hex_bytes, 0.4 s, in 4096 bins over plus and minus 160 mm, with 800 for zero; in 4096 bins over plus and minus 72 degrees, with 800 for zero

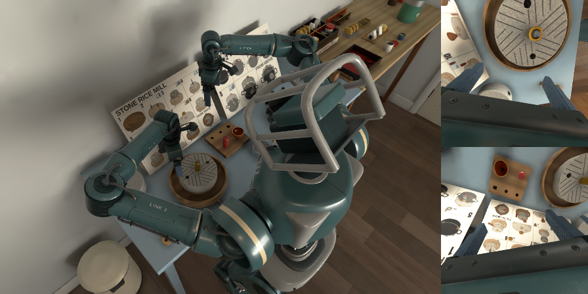R -22 753 824, 2 100 -1, -28 -1 -96, 109. L -152 866 593, 2 100 0, 32 -1 -95, 110. Base. Camera 1032, 1 80 60, 100 -1 0

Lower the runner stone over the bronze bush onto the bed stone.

699A859727E374F7DE0173646E59117EF81D903000800800800
